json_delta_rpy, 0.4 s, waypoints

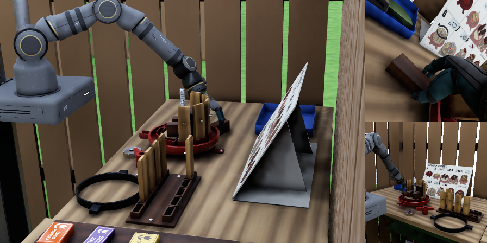R 608 148 37, 0 0 -100, 89 -46 0, 42, tips 13 12 104, 20 67 105, 6 66 105. Base. Camera 984 -1471 670, -27 90 -35, 96 27 -4

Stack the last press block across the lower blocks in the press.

{"arm": {"position": {"x": 0.0, "y": -0.1, "z": 0.0}, "grip": 0.38, "thumb": {"thumb_x": 0.0, "thumb_y": 5.0, "thumb_z": 0.0}, "index": {"index_x": 0.0, "index_y": -6.9, "index_z": 0.0}, "middle": {"middle_x": 0.0, "middle_y": -6.5, "middle_z": 0.0}}, "base": {"forward": 0.0, "left": 0.1, "turn_left": 0.0}}
